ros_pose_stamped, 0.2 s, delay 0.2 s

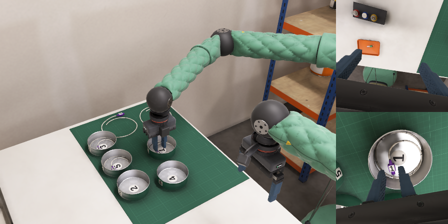R 833 -447 45, 0 1 -100, -100 -2 0, 24. L 776 -14 235, 0 0 -100, 0 -100 0, 110. Camera 1314 444 953, -40 -70 -60, -87 49 1
right_pose: {position: {x: 0.8327, y: -0.4474, z: 0.0448}, orientation: {x: -0.715, y: 0.699, z: 0.001, w: 0.003}}
right_gripper: {position: 0.0244}
left_pose: {position: {x: 0.7760, y: -0.0139, z: 0.2350}, orientation: {x: -1.000, y: 0.000, z: 0.001, w: 0.001}}
left_gripper: {position: 0.1100}

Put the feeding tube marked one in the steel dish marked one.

right_pose: {position: {x: 0.8325, y: -0.4474, z: 0.1298}, orientation: {x: -0.715, y: 0.699, z: 0.000, w: 0.003}}
right_gripper: {position: 0.0604}
left_pose: {position: {x: 0.7759, y: -0.0138, z: 0.2352}, orientation: {x: -1.000, y: 0.001, z: 0.001, w: 0.001}}
